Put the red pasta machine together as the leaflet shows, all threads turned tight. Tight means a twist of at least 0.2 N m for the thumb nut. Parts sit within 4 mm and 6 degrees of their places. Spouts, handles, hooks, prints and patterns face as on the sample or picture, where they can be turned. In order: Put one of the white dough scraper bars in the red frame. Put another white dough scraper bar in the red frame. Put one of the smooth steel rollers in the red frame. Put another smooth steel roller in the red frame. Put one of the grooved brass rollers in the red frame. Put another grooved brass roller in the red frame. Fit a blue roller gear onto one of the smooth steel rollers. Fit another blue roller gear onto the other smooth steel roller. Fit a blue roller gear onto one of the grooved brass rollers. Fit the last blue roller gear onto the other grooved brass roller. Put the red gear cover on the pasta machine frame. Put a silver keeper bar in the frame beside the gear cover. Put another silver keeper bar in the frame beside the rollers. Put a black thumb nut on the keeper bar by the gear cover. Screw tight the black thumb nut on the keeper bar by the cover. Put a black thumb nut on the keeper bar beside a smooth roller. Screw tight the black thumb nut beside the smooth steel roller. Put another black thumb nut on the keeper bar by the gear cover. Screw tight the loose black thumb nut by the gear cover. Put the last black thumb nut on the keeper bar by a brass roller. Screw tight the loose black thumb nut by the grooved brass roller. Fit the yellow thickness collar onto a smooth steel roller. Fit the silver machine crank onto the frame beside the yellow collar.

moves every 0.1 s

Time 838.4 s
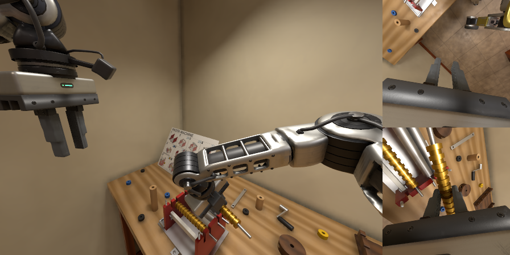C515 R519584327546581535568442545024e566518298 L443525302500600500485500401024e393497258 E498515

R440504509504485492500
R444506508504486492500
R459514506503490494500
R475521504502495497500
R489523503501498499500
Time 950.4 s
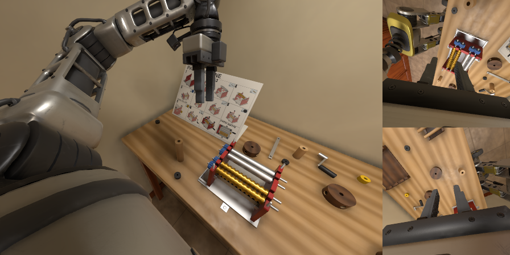C542 R620536229500600501416500446031e607506162 L508537320502593463562527573037e440511335 E540542

R516512484500532500500 L502447506525513498500e509446483
R516512485500533500500e501518492 L501452506522512499500e507451480
R517513485499533500500 L501464505517509500500e504463482
R517513485499532500503 L501477503511505500500e502475486
R516513485500532499500 L501489502505502500500
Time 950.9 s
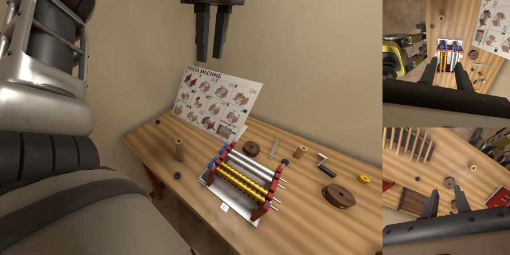C542 R628542221499600500400499499032e607514157 L509516323500600497576502566037e443489326 E540542

R516513485500532500500 L500496500502501500500
R516513485500532500500 L500500500
R516512485500532500500
R516512485500531500500
R515512486499529500500
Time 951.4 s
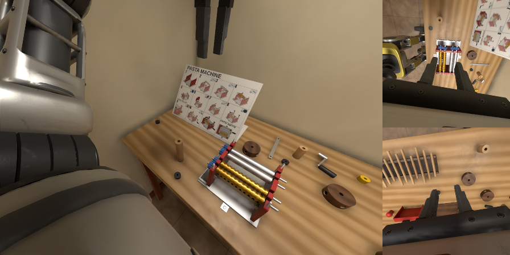C542 R636549213500600501417499555034e606521153 L509514323500600500576500564037e443488326 E540542

R512509489499523500500
R508506493500516500500
R504503497500509499500
R501501499500503499500
R500500500
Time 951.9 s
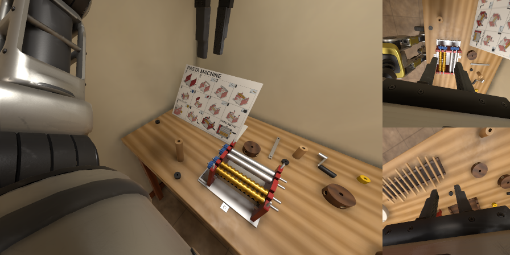C542 R641553209500600500439500579034e605524152 L509514323500600500576500565037e443488326 E540542

hold
hold
B500500504
B500500511
B500500519
B500500526
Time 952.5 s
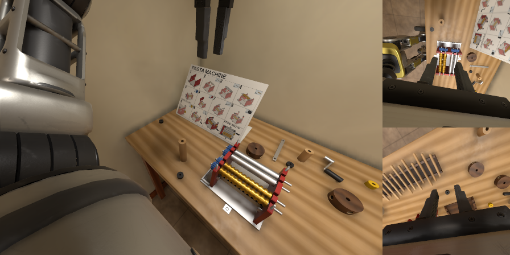C542 R641553209500600500438500579034e604524151 L509514323500600500576500565037e444488326 E540542

R500500501 B500500533
L499500500 B500500540
B500500547
B500500553
R500500501 B500500559
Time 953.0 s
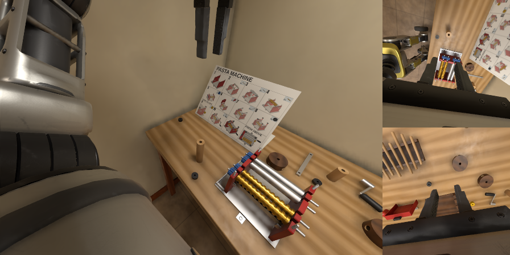C542 R641553209500600500438500579034e604523150 L509514323500600500576500565037e445488327 E540542

B500500565
B500500569
L499500500 B500500573
B500500577
B500500580
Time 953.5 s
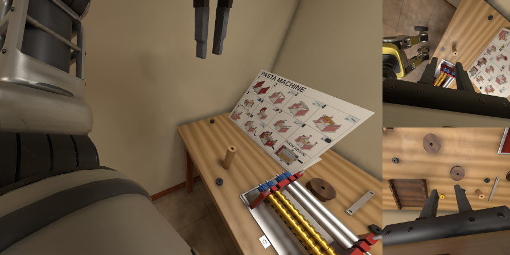C542 R641553209500600500438500579034e603523149 L509514323500600500576500565037e446488327 E540542

B500500582
B500500583
B500500584
B500500584
B500500583
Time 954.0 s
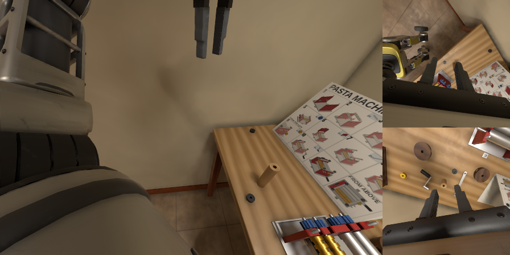C542 R641553209500600500438500579034e603523149 L509514323500600500576500565037e446488327 E540542

B500500582
B500500580
B500500577
B500500573
B500500569
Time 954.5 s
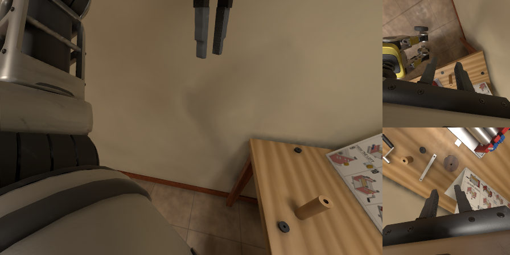C542 R641553209500600500438500579034e603523149 L509514323500600500576500565037e445488327 E540542

B500500565
B500500560
B500500554
B500500548
L501500500 B500500541
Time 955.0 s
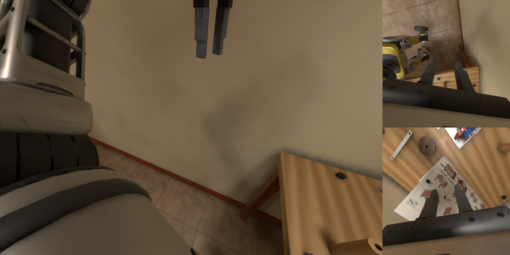C542 R641553209500600500438500579034e605523152 L509514323500600500576500565037e443488326 E540542

R500500499 B500500534
B500500527
B500500519
B500500512
R500500499 L501500499
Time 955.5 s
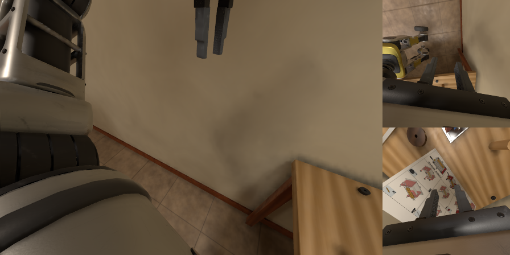C542 R641553209500600500438500579034e605523152 L509514323500600500576500565037e443488326 E540542

B496500500
B490500499
B482500500
B476500501
B469500501
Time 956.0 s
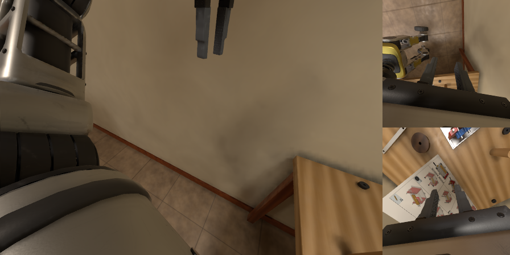C542 R641553209500600500438500579034e606524153 L509514323500600500576500564037e444488327 E540542

B463500500
B457500500
B452500500
B447500501
B442500501
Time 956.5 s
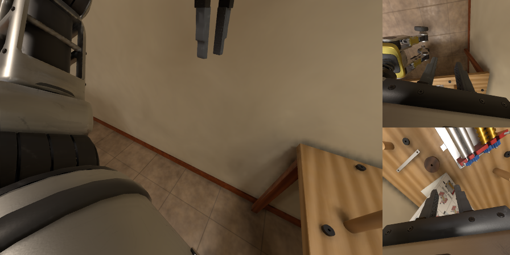C542 R641553209500600500438500579034e605524152 L509514323500600500576500565037e443488325 E540542

B438500501
B434500500
B432500500
B430500500
B428500501
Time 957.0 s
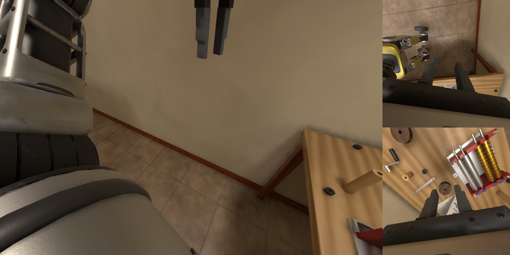C542 R641553209500600500438500579034e608524155 L509514323500600500576500565037e446488329 E540542

B427500501
B427500501
B427500500
B428500500
B430500501
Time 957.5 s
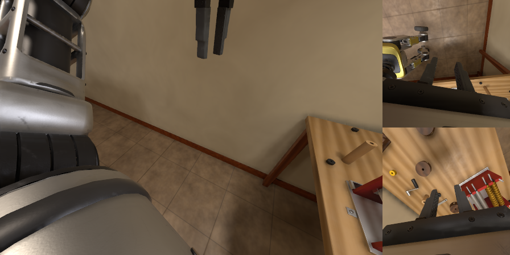C542 R641553209500600500438500579034e608524155 L509514323500600500576500565037e446488329 E540542

B433500501
B435500501
B439500500
B443500500
B448500500
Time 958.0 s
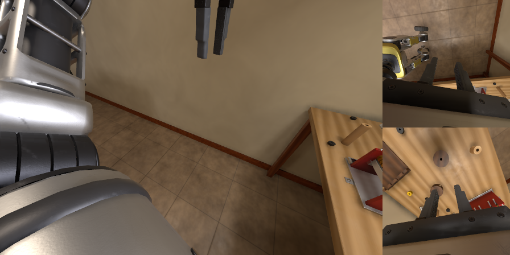C542 R641553209500600500438500579034e605524152 L509514323500600500576500564037e443488326 E540542

B453500501
B459500501
B464500500
B471500500
B477500500
